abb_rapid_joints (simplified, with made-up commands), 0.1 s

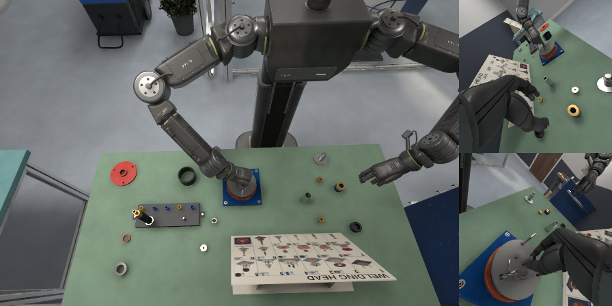R joints 65 67 -101 108 108 -38 -67, 382 -213 96, 0 1 -100, 3 100 1, 0, tips 13 30 105, 14 48 105, 5 38 53, -9 36 47, -18 35 43. L joints 73 71 -90 115 103 -47 -43, 426 217 201, 0 0 -100, -25 97 0, 43, tips 13 -12 104, 20 -68 105, 5 -67 105, -9 -34 56, -18 -32 50. Torso joints 766. Base. Camera 700 -251 936, -46 -1 -89, 3 100 -2
T_ROB_R: MoveAbsJ [65.3,66.9,-101.1,108.4,107.5,-38.3,-67.0], v10, fine, tool0;
T_ROB_R: g_MoveTo 0.0;
T_ROB_R: Set_thumb [13.4,30.4,104.8];
T_ROB_R: Set_index [14.1,48.0,105.3];
T_ROB_R: Set_middle [5.1,38.0,53.1];
T_ROB_R: Set_ring [-8.9,35.7,47.1];
T_ROB_R: Set_little [-18.3,34.8,42.7];
T_ROB_L: MoveAbsJ [73.0,71.5,-90.5,114.7,102.7,-47.0,-42.9], v10, fine, tool0;
T_ROB_L: g_MoveTo 43.1;
T_ROB_L: Set_thumb [12.6,-11.8,104.0];
T_ROB_L: Set_index [20.0,-67.7,105.5];
T_ROB_L: Set_middle [5.2,-67.2,104.9];
T_ROB_L: Set_ring [-8.6,-33.6,55.7];
T_ROB_L: Set_little [-18.1,-32.5,50.2];
Set_torso [765.5];
Set_base [0.0,0.0,0.0];

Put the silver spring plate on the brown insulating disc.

T_ROB_R: MoveAbsJ [64.7,66.6,-101.1,107.9,107.4,-37.7,-67.5], v40, fine, tool0;
T_ROB_R: Set_thumb [15.4,43.5,100.6];
T_ROB_R: Set_index [15.5,36.2,101.4];
T_ROB_R: Set_middle [5.1,38.0,52.9];
T_ROB_R: Set_ring [-9.1,36.0,47.0];
T_ROB_R: Set_little [-17.9,34.8,42.6];
T_ROB_L: g_MoveTo 43.4;
T_ROB_L: Set_thumb [12.6,-11.5,104.1];
T_ROB_L: Set_middle [5.1,-67.0,104.9];
T_ROB_L: Set_ring [-8.6,-33.5,55.8];
T_ROB_L: Set_little [-17.5,-32.5,49.6];
Set_base [0.0,0.1,0.0];
